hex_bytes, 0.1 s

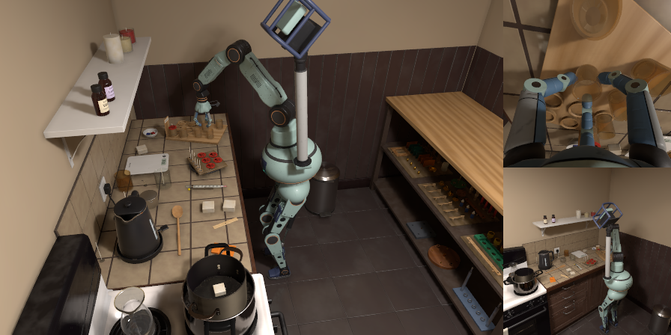R -300 1065 1986, 0 100 1, -25 0 -97, 38, tips 0 -28 146, 24 14 146, -23 13 146. Base. Camera 2034, -1 57 82, 100 2 0

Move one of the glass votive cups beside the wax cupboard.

7EF7FA7BA800800800D678007C98188468228307C981D82C800800800
